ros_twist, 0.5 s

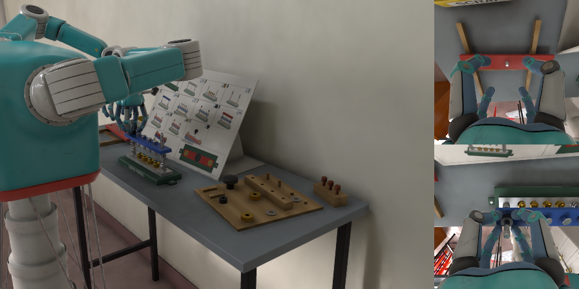R 353 97 111, 0 0 -100, -72 -70 0, 26, tips 0 -19 123, 20 0 123, 0 20 123, -21 0 123. L 438 363 87, 0 0 -100, 63 -77 0, 70, tips 0 42 124, 42 0 123, 0 -42 123, -42 0 124. Base. Camera -266 -1102 506, 59 74 -32, 78 -62 -1

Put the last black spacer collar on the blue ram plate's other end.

right_twist: {linear: {x: 0.003, y: -0.072, z: 0.126}, angular: {x: 0.01, y: -0.01, z: -0.04}}
right_gripper: {position: 0.030}
right_thumb: {thumb_x: 0.000, thumb_y: -0.005, thumb_z: 0.000}
right_index: {index_x: 0.005, index_y: 0.000, index_z: -0.001}
right_middle: {middle_x: 0.000, middle_y: 0.003, middle_z: 0.000}
right_ring: {ring_x: -0.003, ring_y: 0.000, ring_z: 0.000}
left_twist: {linear: {x: 0.000, y: 0.000, z: 0.000}, angular: {x: 0.00, y: 0.00, z: 0.00}}
left_gripper: {position: 0.070}
left_thumb: {thumb_x: 0.000, thumb_y: 0.000, thumb_z: 0.000}
left_index: {index_x: 0.000, index_y: 0.000, index_z: 0.000}
left_middle: {middle_x: 0.000, middle_y: 0.000, middle_z: 0.000}
left_ring: {ring_x: 0.000, ring_y: 0.000, ring_z: 0.000}
cmd_vel: {linear: {x: 0.000, y: 0.000}, angular: {z: 0.000}}
